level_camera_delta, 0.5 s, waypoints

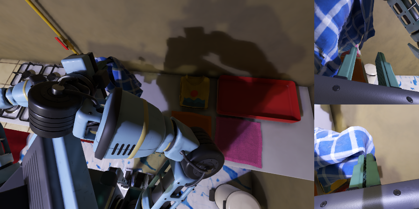R -190 324 246, -1 57 82, -1 -82 57, 2. L -266 544 217, 93 4 -38, -38 0 -93, 34. Base. Camera 898, -10 93 35, 99 11 0

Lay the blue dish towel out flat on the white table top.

R500500500500500500501 L561499479 B500500500
